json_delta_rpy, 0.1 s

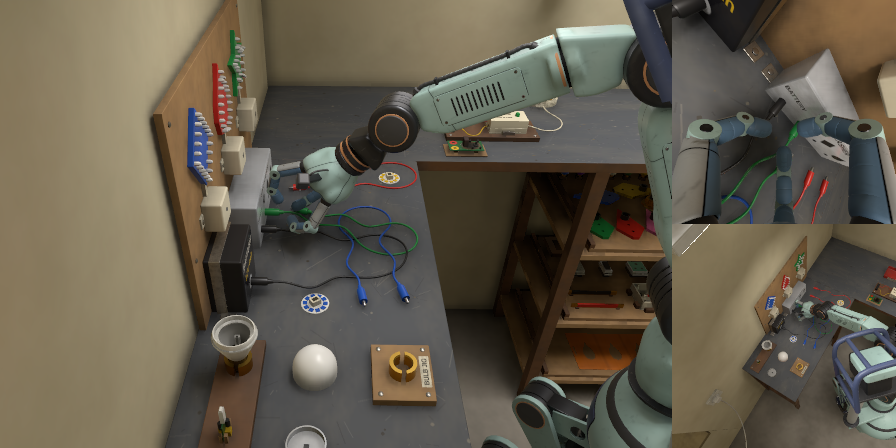R 572 277 903, 59 37 -72, 76 -54 35, 31, tips 0 -23 133, 21 12 132, -20 11 133. Base. Camera 11 798 1452, 52 -60 -60, -76 -65 0

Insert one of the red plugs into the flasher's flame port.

{"arm": {"position": {"x": 6.1, "y": -13.5, "z": 3.2}, "rotation": {"roll": -0.2, "pitch": 0.2, "yaw": 1.6}, "grip": 0.21}}
